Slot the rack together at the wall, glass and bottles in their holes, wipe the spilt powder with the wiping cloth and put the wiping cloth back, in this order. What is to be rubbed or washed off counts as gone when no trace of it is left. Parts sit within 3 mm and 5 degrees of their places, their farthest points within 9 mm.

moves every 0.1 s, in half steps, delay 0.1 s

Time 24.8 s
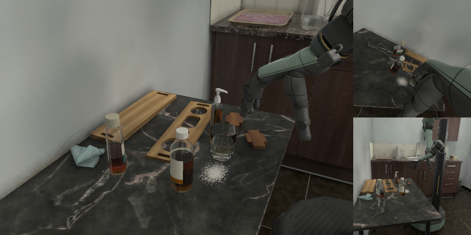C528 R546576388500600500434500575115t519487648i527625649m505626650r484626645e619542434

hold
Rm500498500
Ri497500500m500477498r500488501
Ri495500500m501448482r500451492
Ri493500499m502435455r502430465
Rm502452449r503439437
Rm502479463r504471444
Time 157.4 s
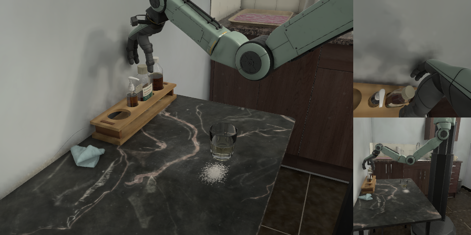C528 R469583513500600500442500581093t519500648i531612650m508612650r487548580e550559440

R541460459500488500500
R557476441500480500500
R565492427499472501500
R568506421497470500500
R570516420497468497500
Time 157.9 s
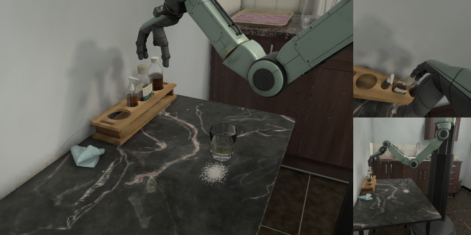C528 R483579498499600501427499569093t519500648i531612650m508613650r487548580e561572433

R567524420497466497500
R566530421497466497500
R564534419496466496500
R563538421496466496500
R561540422496466496500
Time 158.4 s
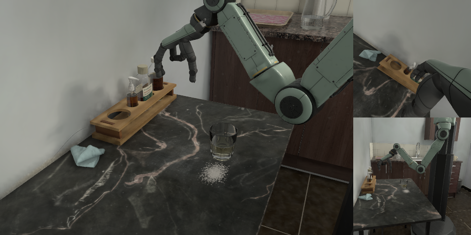C528 R500587476501600500410501543093t519500648i531612650m508613650r487548580e577584422

R563540421497466497500
R563538421497468497500
R564536419497470497500
R566532421497472500500
R567528422497474500500
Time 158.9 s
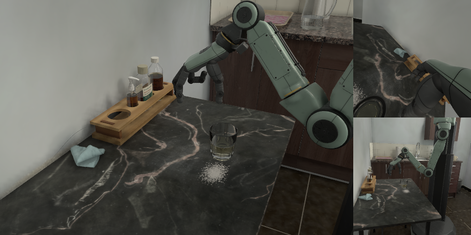C528 R518596454502600500401502515093t519500648i531612650m508613650r487548580e594592406

R567524425499476501500
R557524438499478501500
R538526458499482501500
R520524478499488501500
R509514492
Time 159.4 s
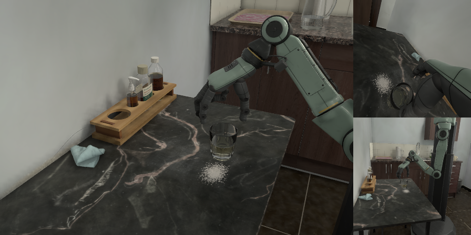C528 R530603440499600500400499497093t519500648i531612650m508613650r487548580e607594393

hold
hold
R501510501
R501522501
R501526501
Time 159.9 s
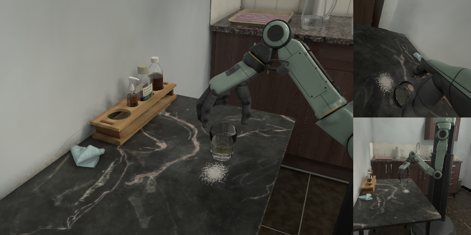C528 R531606440500600500400500496093t519500649i531612650m508613650r487548580e608594391

R500526500
R500524500
R500520500
R500512500
hold
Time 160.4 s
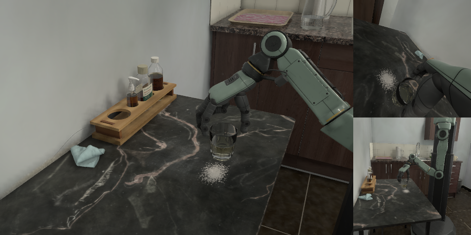C528 R531611440500600500400500496093t519500648i531612650m508613650r487548580e610594389

hold
hold
R500504500t500504500i500497500m500497500
R500510500t500506500i500496500m500495500
R500514500t500506500i500496500
R500512500t500506500i500496500m500495500
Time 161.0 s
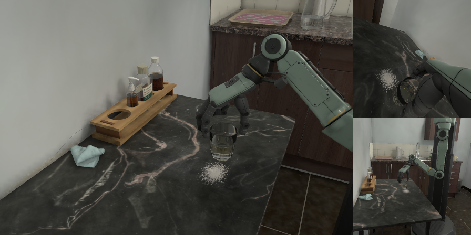C528 R531614440500600500400500496083t519506648i531608650m508608650r487548580e611594388

Rt500505500i500496500m500495500
Rt500505500i500496500m500495500
Rt500505500i500496500m500495500
Rt500504500i500495500m500495500
Rt500499500i500495500m500499500
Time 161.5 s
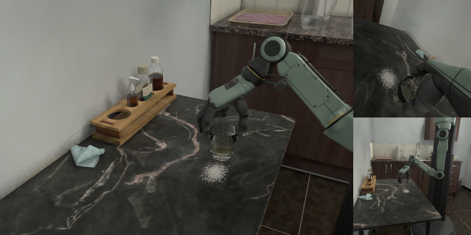C528 R531614440500600500400500496072t519511648i531603650m508602650r487548580e611594388

Rt500499500i500495500
Rt500507500i500498500m500497499r500500499
R500498500t501517500i499496500m500493499r500500496
R500492500t501523498i499493499m500490498
R497474503t501520498r500500496
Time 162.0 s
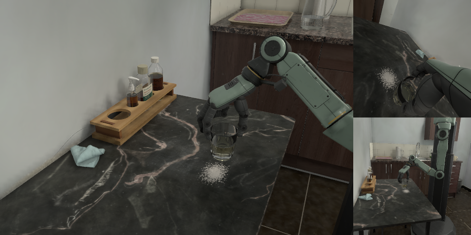C528 R531613440500600500400500496069t519513649i531601650m508601650r487549577e611594388

R487456507t501520498i499490499m500489498r500500497
R457450519500498500500i499490500r500500497
R426456532500496500500r500500497
R406468535499496499500r500501497
R399474530500496500500
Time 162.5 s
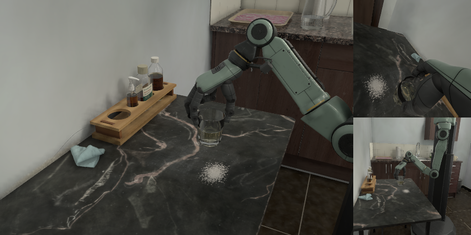C528 R516603446501600499400500494069t520513649i531601650m508601650r487549572e597593403

R396476524501494501500r500501497
R395478520500494503500
R395480517500494503500r500501497
R393480519501492501500
R393482522501492501500
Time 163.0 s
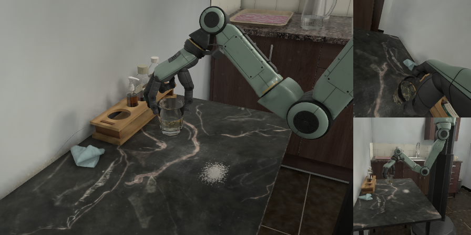C528 R487597452501600499401501488069t520513649i531601650m508601650r487550568e574585417

R396482524500492503500r500501499
R397482529500490503500
R399482536501488504500
R411486546501488504500
R425490555500490503500
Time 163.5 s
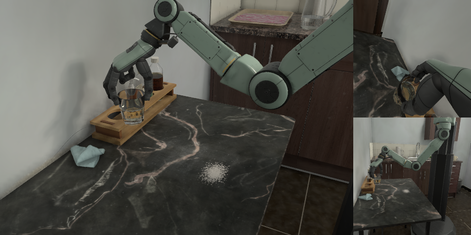C528 R459593461501600499403501477069t520513649i531601650m508601650r487551567e553569429

R445494564501490501500
R463498574503490503500
R479506570501492504500
R492516546500494503500
R499520523
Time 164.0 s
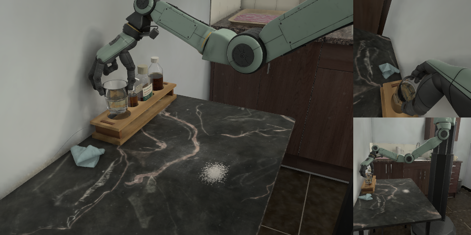C528 R450595478501600499405500469069t520513649i531601650m508601650r487551567e544553441

hold
R501502501
R501498501501500501500
hold
R501502501
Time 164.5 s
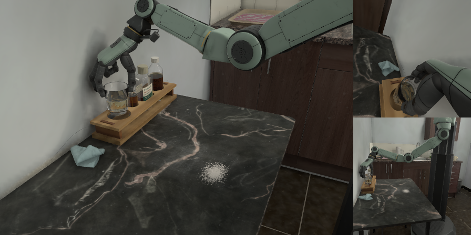C528 R450596478500600499405500469069t520513649i531601650m508601650r487551567e544553441

R501510504501500501500
R503518506
R503522503
R500528500
R500534500
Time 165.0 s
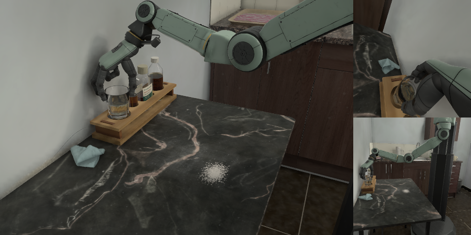C528 R450603479500600500405500469069t520513649i531601650m508601650r487551567e545554441

R501534499
R501530499
R501522499
hold
R500500500
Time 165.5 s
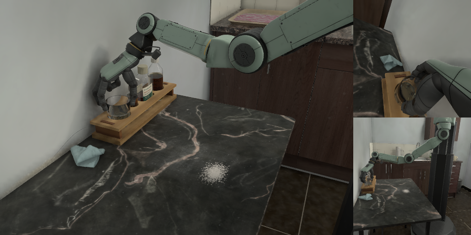C528 R450609479500600500405499469069t520513649i531601650m508601650r487551567e545555441

hold
hold
R501500499
R500502497
R499502499
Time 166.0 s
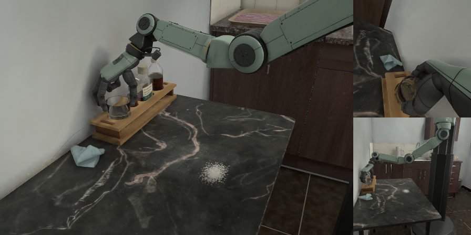C528 R450609479499600500405499469069t520513649i531601650m508601650r487551567e545555441

R499502499
hold
R501500499
hold
hold
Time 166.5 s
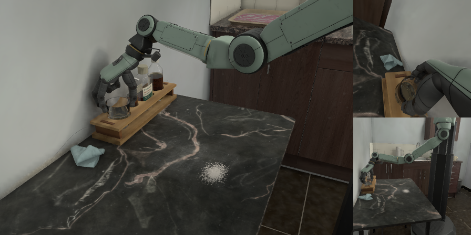C528 R450610479499600500405499469069t520513649i531601650m508601650r487551567e545555441

Rt500519498
hold
R503500500
hold
hold
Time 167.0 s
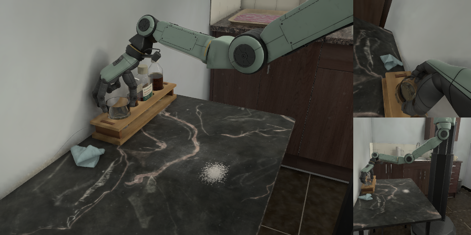C528 R450610479499600500405499469069t519513649i531601650m508601650r487551567e545555441

R500500500
hold
Rt500515499i499493500m500492499
Rt500505500i500498500m500497500
Rt500499500i500501500m500501500
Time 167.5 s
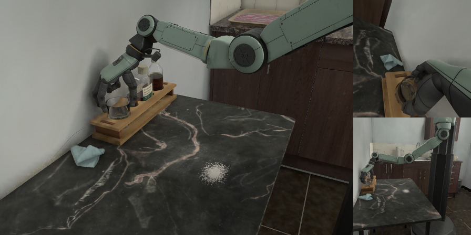C528 R450610479499600500405499469070t519513649i531601650m508602650r487551567e545555441

hold
Rt500499500i500501500m500501500
Ri500501500
Rt500497500i500503500m500503500
Rt501493500i500507500m500507500r500499504
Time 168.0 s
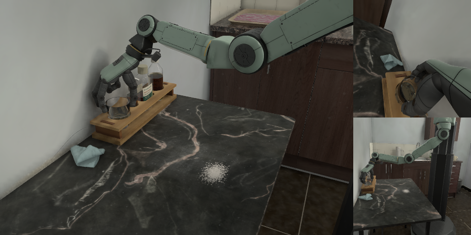C528 R450610479499600500405499469076t518510649i531605650m508605650r487551567e545555441

Rt501490500i499509500m500510500r500499506
R500500500t501491500i499508500r500499507
Ri500503500m500504500r500499507
Rt500497500i500501500r500499506
Rr500499505
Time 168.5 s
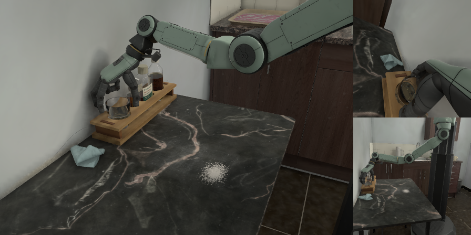C528 R450610479499600500405499469095t519499649i531613650m508614650r487549577e545555441

Rr500499503
R500496500
R500480500
R500462497
R500452489
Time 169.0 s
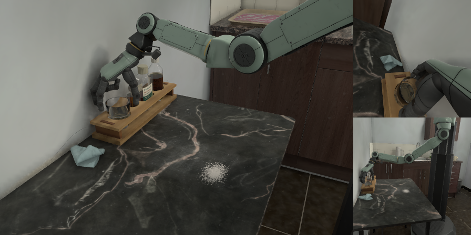C528 R450606479499600500405499469095t519499649i531613650m508614650r487548580e545555441

R499454473500500497500
R493466443502502496500
R486482416502504496500
R487498402500506497500
R488510404499510499500
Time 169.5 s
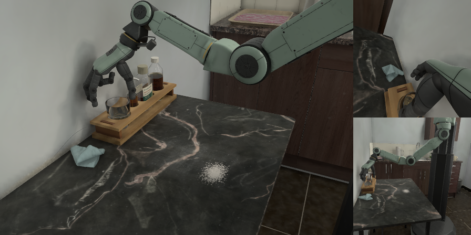C528 R448598462502600501404502472095t519499649i531613650m508614650r487548580e545562431

R491528409497516503500
R488542415497518506500
R479556429496520507500
R465566445498520507500
R451568463500516506500
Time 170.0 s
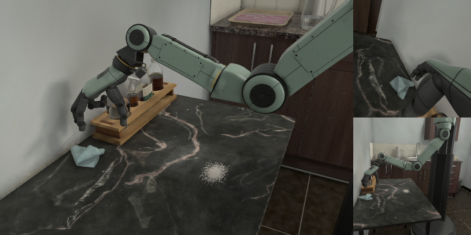C528 R442611441497600499401497489095t519499649i531613650m508614650r487548580e550572416

R445560480500512503500
R455546490500510500500
R472532496
R486516500501502501500
hold
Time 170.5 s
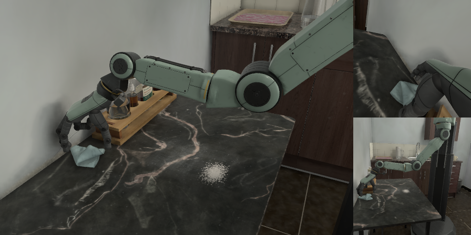C528 R432623438497600499400497496095t519499649i531613650m508614650r487548580e544568415

hold
hold
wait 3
R499498501
hold
hold
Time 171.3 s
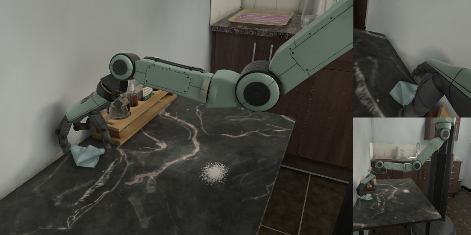C528 R432622438497600499400497496095t519499649i531613650m508614650r487548580e544568415

hold
R501520501t500503500i500497500m500497500
R501538501t500504500i500496500m500495500
R501540501t500504500i500496500
R500528500t500504500i500496500m500495500
R501514499t500504500i500496500m500495500
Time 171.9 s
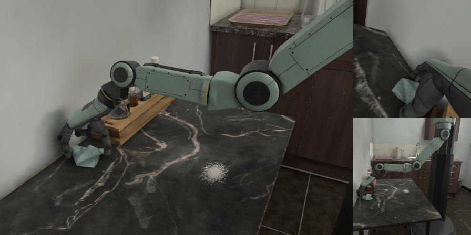C528 R432630438497600499400497496087t519502649i531609650m508609650r487548580e544568415

R501506499i500496500m500495500
Rt500505500i500496500m500495500
Ri500496500m500495500
Rt500505500i500495500m500495500
Rt500506500i500495500m500495500
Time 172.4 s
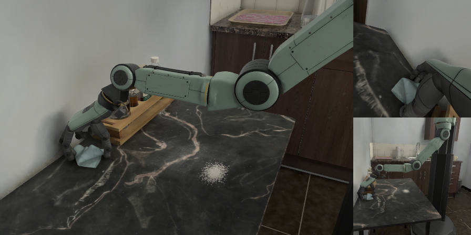C528 R432630438497600499400497496079t519504649i530603650m508601650r487548580e544567415

Ri500495500m500495500
Rt500506500i500495500m500495500
Rt500506500i500495500m500495500
Rt500506500i500495500m500494500
Rt500507501i500495500m500494500
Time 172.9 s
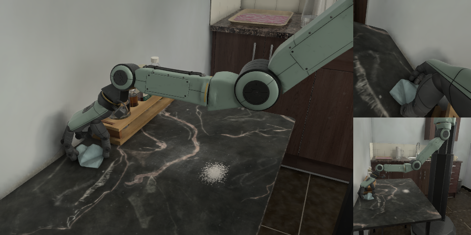C528 R432630438497600499400497496068t519508648i530595650m508594650r487548580e544567415

Ri500495500m500494500
Rt500507500i500495500m500494500
Rt500505500i500495500m500494500
Rt500505500i500495500m500494500
Rt500506500i500495500m500494500
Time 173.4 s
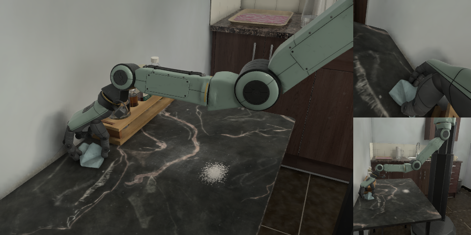C528 R432630438498600499400497496055t519511649i530587650m508584650r487548580e544567415

Ri500495500m500494500
Rt501507500i500495500m500494500
Rt501507500i500495500m500494500
Rt501508500i500494500m500494500
Rt500508500i500494500m500494500
